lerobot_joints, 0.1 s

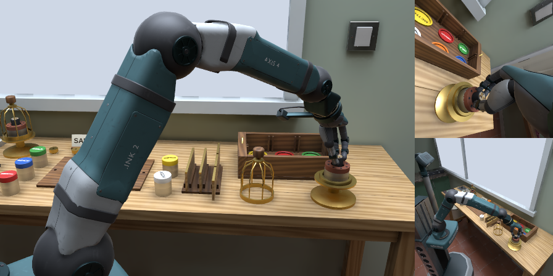R joints 0 25 89 25 -24, 701 1 114, 10 -24 -96, 95 32 2, 18, tips 15 28 125, 25 61 126, 6 61 125. Torso joints 492. Camera -57 -495 516, 55 74 -38, 80 -60 -1
{"j1.pos": -0.1, "j2.pos": 25.3, "j3.pos": 88.7, "j4.pos": 25.3, "j5.pos": -23.8, "grip.pos": 19, "thumb_x.pos": 15.3, "thumb_y.pos": 27.6, "thumb_z.pos": 124.8, "index_x.pos": 24.7, "index_y.pos": 61.1, "index_z.pos": 125.9, "middle_x.pos": 6.1, "middle_y.pos": 60.9, "middle_z.pos": 125.0, "t1.pos": 492.3}

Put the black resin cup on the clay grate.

{"j1.pos": -0.1, "j2.pos": 25.4, "j3.pos": 88.5, "j4.pos": 25.8, "j5.pos": -23.9, "grip.pos": 4, "thumb_x.pos": 18.6, "thumb_y.pos": 45.9, "thumb_z.pos": 119.7, "index_x.pos": 22.4, "index_y.pos": 50.5, "index_z.pos": 123.1, "middle_x.pos": 6.3, "middle_y.pos": 54.5, "middle_z.pos": 122.3, "t1.pos": 492.0}
